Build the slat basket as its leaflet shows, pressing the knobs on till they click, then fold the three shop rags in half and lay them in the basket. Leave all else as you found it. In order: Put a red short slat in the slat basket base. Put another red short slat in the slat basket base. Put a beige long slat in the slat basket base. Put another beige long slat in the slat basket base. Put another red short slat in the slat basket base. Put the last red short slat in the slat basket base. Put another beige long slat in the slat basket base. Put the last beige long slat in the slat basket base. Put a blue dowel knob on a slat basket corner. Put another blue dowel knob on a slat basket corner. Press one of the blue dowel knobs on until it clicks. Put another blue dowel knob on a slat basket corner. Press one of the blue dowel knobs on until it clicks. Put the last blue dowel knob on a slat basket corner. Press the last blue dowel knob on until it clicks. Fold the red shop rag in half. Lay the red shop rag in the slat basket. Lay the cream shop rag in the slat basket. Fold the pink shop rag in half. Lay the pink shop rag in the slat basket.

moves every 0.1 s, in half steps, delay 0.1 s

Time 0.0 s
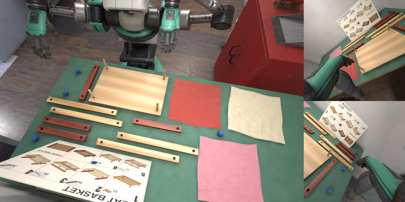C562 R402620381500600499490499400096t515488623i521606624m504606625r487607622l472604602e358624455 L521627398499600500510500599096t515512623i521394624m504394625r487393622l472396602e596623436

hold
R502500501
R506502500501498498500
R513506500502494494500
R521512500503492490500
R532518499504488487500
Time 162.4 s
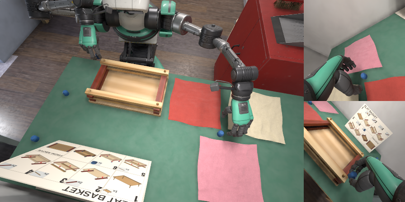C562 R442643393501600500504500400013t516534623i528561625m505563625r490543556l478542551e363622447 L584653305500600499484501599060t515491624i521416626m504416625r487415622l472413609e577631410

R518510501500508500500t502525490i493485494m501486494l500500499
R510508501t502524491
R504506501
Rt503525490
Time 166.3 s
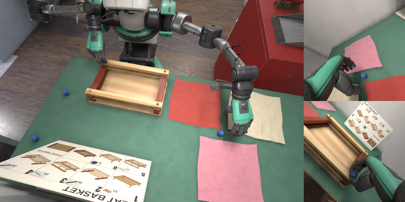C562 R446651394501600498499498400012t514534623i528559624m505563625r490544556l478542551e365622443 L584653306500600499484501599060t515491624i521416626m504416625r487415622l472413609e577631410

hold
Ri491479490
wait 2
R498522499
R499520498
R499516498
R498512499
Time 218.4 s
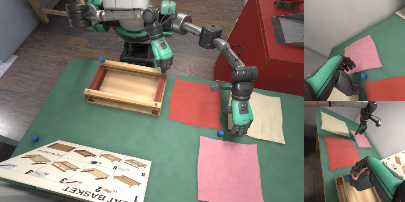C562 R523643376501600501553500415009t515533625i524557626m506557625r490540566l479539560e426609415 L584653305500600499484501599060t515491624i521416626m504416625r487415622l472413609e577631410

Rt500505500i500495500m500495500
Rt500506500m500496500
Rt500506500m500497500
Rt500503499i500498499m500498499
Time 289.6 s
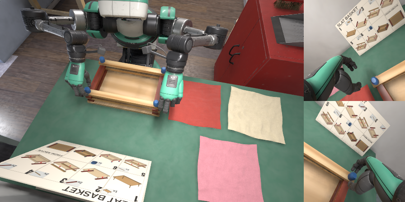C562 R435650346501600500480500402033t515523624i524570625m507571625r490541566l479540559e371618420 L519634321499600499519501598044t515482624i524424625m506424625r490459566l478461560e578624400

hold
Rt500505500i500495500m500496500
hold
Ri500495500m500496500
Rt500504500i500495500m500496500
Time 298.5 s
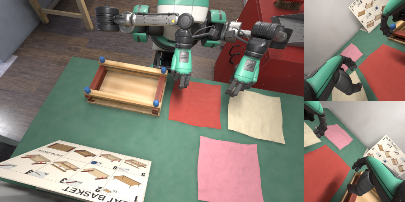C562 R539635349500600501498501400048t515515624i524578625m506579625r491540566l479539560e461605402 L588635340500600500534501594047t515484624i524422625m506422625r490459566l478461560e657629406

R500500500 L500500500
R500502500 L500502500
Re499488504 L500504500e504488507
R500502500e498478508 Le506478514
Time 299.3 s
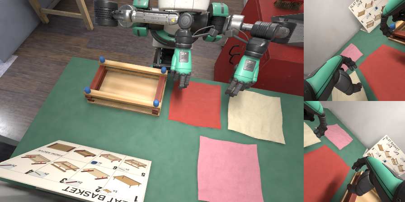C562 R539635349500600500497500400048t515515624i524578625m506579625r491540566l479539560e460599404 L587635340500600499534501594047t515484624i524422625m506422625r490459566l478461560e658623409

R499502502e499464510 Le506462521
Re501462511 L499500502e504458520
R499500502e501464511 Le505460518
Re501468509 Le504464516
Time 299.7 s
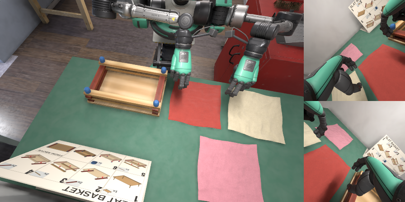C562 R539635349500600501497501400048t515515624i524578625m506579625r491540566l479539560e460591406 L587635340500600500534500594047t515485624i524422625m506422625r490459566l478461560e659615414

R499500502e502472507 L500500500e502468513
Re503476505 L500498500e501474511
R499498502 L499496502e502482507
R500496500 Le501490504
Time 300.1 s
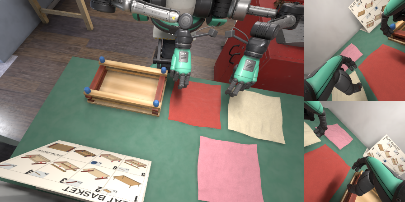C562 R539635350500600501497501400048t515515624i524578625m506579625r491540566l479539560e460585408 L587635340500600500534500594047t515485624i524422625m506422625r490459566l478461560e659608417

hold
hold
hold
R499496502
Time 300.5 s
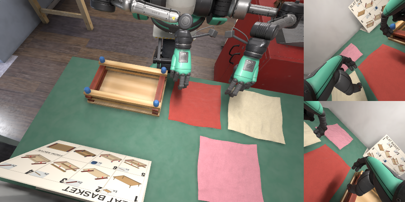C562 R539635349500600501497501400048t515515624i524578625m506579625r491540566l479539560e460585408 L587635340500600500534500594047t515485624i524422625m506422625r490459566l478461560e659607417

hold
R500502500 L500500500
R500506500 L500504500
R499516502 L500512500
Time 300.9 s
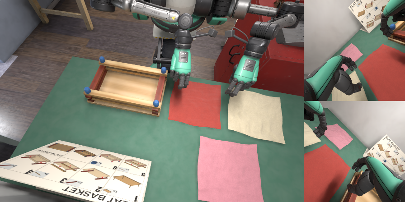C562 R539635349500600501497501400048t515515624i524578625m506579625r491540566l479539560e460585408 L587635340500600499534501594047t515485624i524422625m506422625r490459566l478461560e659607417

R499526502 L500520500
R499536502 L500530500
R500546500 L500538500
R502554501e498514493 L498544499
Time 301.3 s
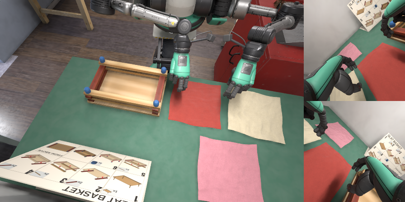C562 R539641350500600501497501400048t515515624i524578625m506579625r491540566l479539560e460587407 L587640340500600500534500594047t515485624i524422625m506422625r490459566l478461560e660608417

R500556500e500512494 L498548499
R499556502 L498550499500502500500
R499556502 L498550499
R500554500498500499500 L498550499
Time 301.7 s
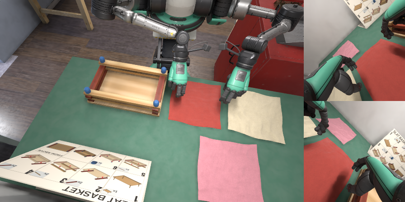C562 R539653350500600501497501400048t515515624i524578625m506579625r491540566l479539560e460590405 L587650339500600500535500594047t515485624i524422625m506422625r490459566l478461560e661611418

R500554500 L500550500
R499552502 L500548500499500502500
R499544502e507516492 L498546499
R499534502e508508494 L498544499
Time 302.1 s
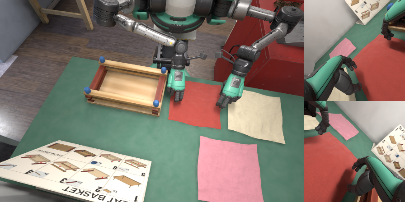C562 R539665349501600500497500400048t515515624i524578625m506579625r491540566l479539560e461595403 L587661339499600500535501594047t515485624i524422625m506422625r490459566l478461560e661614418

R500522500 L498536499
R500512500 L498526499
L500516500e500496500
R499500502500502500500 L500510500
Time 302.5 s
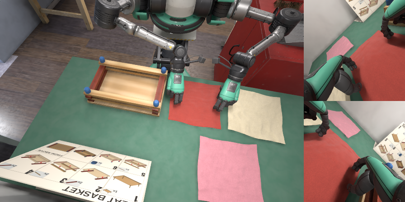C562 R539669349501600500497500400048t515515624i524578625m506579625r491540566l479539560e462597402 L586668339499600500535501594047t515485624i524422625m506422625r490459566l478461560e661616418

hold
hold
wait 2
R500500500 L499500502
R500504500 L499504502
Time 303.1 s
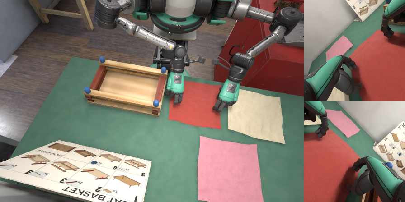C562 R539669349501600500496500400048t515515624i524578625m506579625r491540566l479539560e462597402 L587669339499600500535501594047t515485624i524422625m506422625r490459566l478461560e661616417

R500508500 L500508500
R500510500 L500510500498500499500
R499510502 L500510500
R499510502 L499510502
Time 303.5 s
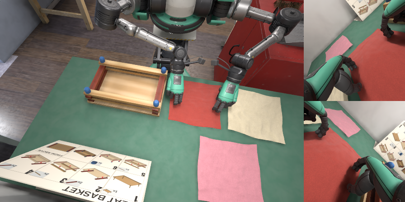C562 R539671349501600500496500400048t515515624i524578625m506579625r491540566l479539560e462598401 L586671339499600499535501594047t515485624i524422625m506422625r490459566l478461560e661616417

L500506500
R498504499 L500504500
hold
hold
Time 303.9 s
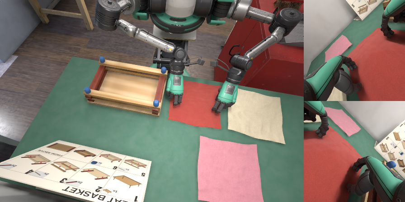C562 R539672349501600500496500400048t515515624i524578625m506578625r491540566l479539560e462599401 L586672339499600499535501594047t515485624i524422625m506422625r490459566l478461560e661617417

hold
R500500500 L499500502
R500502500 L499502502
hold
R499504502 L500502500
hold
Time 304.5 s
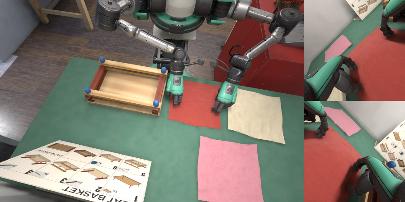C562 R539672349501600500496500400048t515515624i524578625m506578625r491540566l479539560e462599401 L586673339499600499535501594047t515485624i524422625m506422625r490459566l478461560e661617417

hold
L500500500
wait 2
L500500500
L500502500
hold
L500502500
Ri500501501m499500501
hold
R500504500
Lt500500501
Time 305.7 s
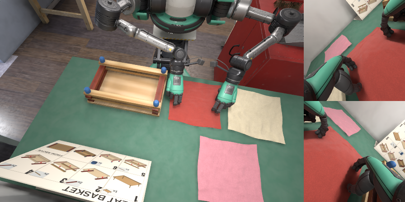C562 R539672349501600500496500400048t515515624i523578626m506579626r491540566l479539560e462599401 L586673339499600499535502594048t515485624i524422625m506422625r490459566l478461560e661617417

Ri501501500
R500504500500500500500
R500504500498500501500i501499499m500499500 L500504500498500499500t500499500
Rt500502500m500498500 Lt500493499i499504500m500503500r500500499l501499499
Rt501505499i499497499m500497499 L502504501498500501500t501486498i499507499m500506499r500500497l501500497
Rt501511499i499494500m500495499r499500498l500500498 Lt501483497i499508499m500508498l501500497
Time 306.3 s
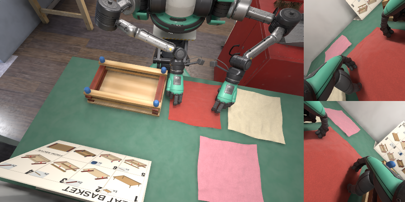C562 R539672350500600498496498400047t515515624i524577625m506578626r491540566l479539560e462599401 L586673339500600498535502594046t515484625i524423625m506422625r490459566l479461560e661617417

Rt501517497i499492499m500493498r499500497 Lt501486498m500505499r500500497l501500497
Rt501514498l501500497 Lt500508501i501495501m500496501r500500502l500500502
Rt501509499i500497500r500500498l501500498 Li501495501m500496502r500500502l500500502
Rt500500501i500501501m500500501l501500499 Lt499514502
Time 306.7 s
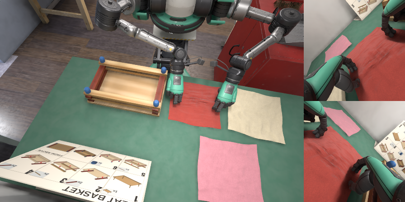C562 R539673350500600499496499400028t515527623i523569624m506571624r490540563l479539557e462599401 L587673339499600497535503594029t515472623i523429625m506428624r490460563l479461557e661617418

Rt500495501i500504501m500503501r500500502l500500502 Lt499512501r500500501l500500501
Rt500492501i501506500m500505501 Lt500511501r500500501
Rt500491501i501506500
R499502502t500490502r500500502l500500502 Lt500509501
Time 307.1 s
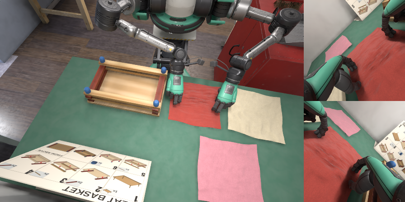C562 R539673349500600498496498400031t515526623i523572625m506573625r490540564l479539558e462599401 L586673339499600497535503594040t515480624i524425625m506425626r490460566l479461559e661617418

Rt499492502i500500501m500499501l500500501 Lt500503500i500501500m500501499
Rt499492502 L501504502t500502500m500501500
R501504502500500500500t499492501i500498500 Lt500496499i500503499m500503499
Rt499491501 Lt501488498i499505499m500506499r500500497l500499498
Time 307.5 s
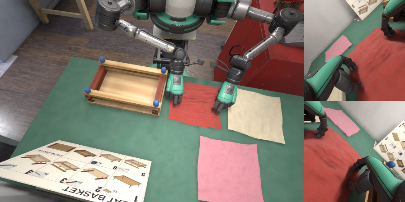C562 R539672349500600498496498400036t515523624i524575626m506574626r490540566l479539560e462599401 L586673339499600497535503594040t515481624i524426625m506426625r490460566l479461559e661617418

Rt499493501i500498500m500498500 Lt502481496i499509498m500509497l501500497
Lt503473493i499512498m499512497r500500497l501500497
Lt500506501i501497501m500497501r500500502l500500502
Lt498517504i501493502r500500502l500500502
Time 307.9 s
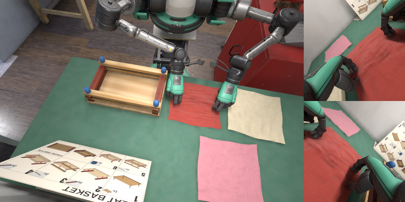C562 R539672349500600498496498400035t515522625i524573626m506572626r490540566l479539560e462599401 L587674339499600497535503594014t517464621i523435624m506435623r490460563l479461557e661617418

Rt500498500i500499500m500499500 Lt498517504i501493502m501493502
Rt501507499i500496499m500496499r500500499l500500499 Lt499508502i500496501m500498501r500500501l500500501
Rt501513497i499493499m500493498r500500497l501500497 Li500500501r500500501
Rt501515497i499492499m500493498 Lt500506501i500501500
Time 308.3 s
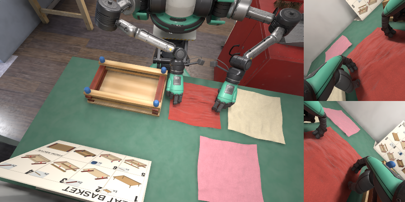C562 R539672349501600498496498400032t515523624i524571625m506571625r490540566l479539559e462599401 L586673339499600497535503594030t515474624i524429626m506429625r490460565l479461559e661617418

Rt501511498i499496499m500496499r500500497
Rt501507498i500497499m500497499r500500497l501500497 Lt500502501i500503499m500502500
Rt500501500i500498500m500498500 Lt500497499i500504499
Rt500498501i500500501m500500501r500500497 Lt501488497i499507498m500505498r500500498l501500498
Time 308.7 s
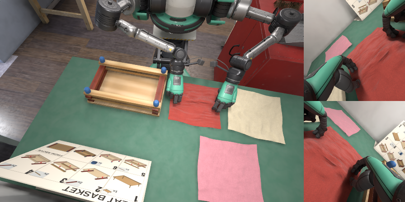C562 R539673349500600498496498400013t516536622i523564624m506564624r490540562l479539556e462599401 L586673339499600497535503594029t515475624i524431625m506430625r490460566l478461559e661617418

Rt499496502r500501498l500501498 Lt502481495i499510498m500509497r500500497
Rl500501499 Lt502477492i499511497m500510496l501500497
Rt500495501i501502500m500502500r500500502l500500502 Lt501485495m500508498r500500497
Rt499493502i501503501m500503501l500500502 Lt498517505i501491502m500494503r500500502l500500502
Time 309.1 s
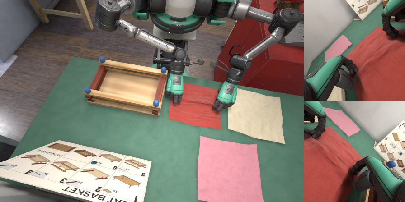C562 R539673349500600498496498400014t516534623i523564625m506564624r490540559l479540553e462599401 L587674339499600497535503594002t517457620i523441623m506439622r490460563l479461557e661617418

Rt499492502m500503501r499501505l500499505 Lt498523506i501489503m500491504r500500502l500500502
Rt499491502i500503501 Lt498523505m500491503
Rt499491501i500503500m501502500r500501503l500499503 Lt499511502r500500502l500500501
Rt499490501i500503500r500500502 Li500501500l500500501
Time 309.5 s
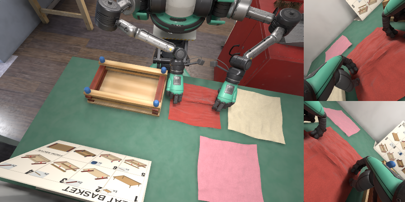C562 R539672349500600498496498400019t515532624i524566626m506566625r490541564l479539558e462599401 L586673339499600497535503594025t515472624i524432626m506433625r490460565l479461558e661617418

R500500500t499490501m500501500 L500500500
Rt499490501 Lt500504501
Lm500501500
Rt500494501i500499500
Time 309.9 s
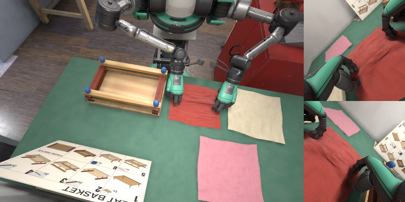C562 R539672349500600498496498400027t515526624i524568625m506567625r490541566l478539559e462599401 L586673339499600497535503594028t515475625i524433626m506431626r490460566l479461559e661617418

Lt501502501
Rt501499500m500499500
Rt501510498i500495499m500495499r500500499l501501499 Lt501502500
Rt502519495i499491497m500492497r500500497l501500497
Rt500501500i500501500m500502500r500500501l500500501 Lt501502500
